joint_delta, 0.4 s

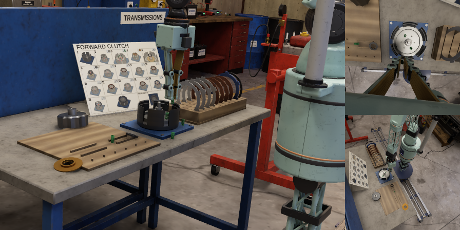R joints -32 35 138 5 7 32, 461 274 143, -1 1 -100, -8 -100 0, 10. Torso joints 241. Camera -522 1673 535, 55 -79 -27, -81 -59 8

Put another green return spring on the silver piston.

R566504435454557645490
